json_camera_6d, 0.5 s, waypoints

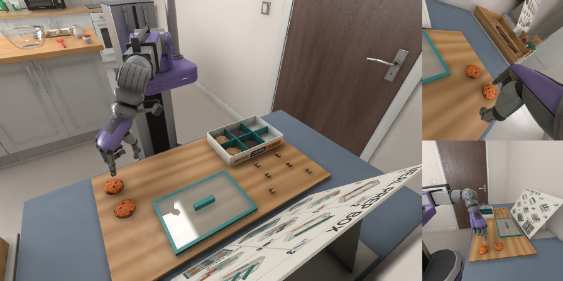R -238 63 594, 4 75 66, -58 55 -60, 36, tips 15 10 122, 15 86 123, 6 36 86, -9 31 78, -18 32 70. Base. Camera 511, 0 -78 -63
{"arm": {"position": [-0.238, 0.063, 0.594], "rotation": [0.813, 0.359, -0.458, -0.581, 0.549, -0.601], "gripper": 0.036, "thumb": [0.015, 0.010, 0.122], "index": [0.015, 0.086, 0.123], "middle": [0.006, 0.036, 0.086], "ring": [-0.009, 0.031, 0.078], "little": [-0.018, 0.032, 0.070]}, "base": [0.000, 0.000, 0.000]}

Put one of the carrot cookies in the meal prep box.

{"arm": {"position": [-0.279, 0.103, 0.594], "rotation": [0.788, 0.389, -0.477, -0.615, 0.514, -0.597], "gripper": 0.036, "thumb": [0.015, 0.009, 0.122], "index": [0.015, 0.085, 0.123], "middle": [0.006, 0.036, 0.086], "ring": [-0.009, 0.031, 0.078], "little": [-0.018, 0.032, 0.070]}, "base": [0.000, 0.000, 0.000]}
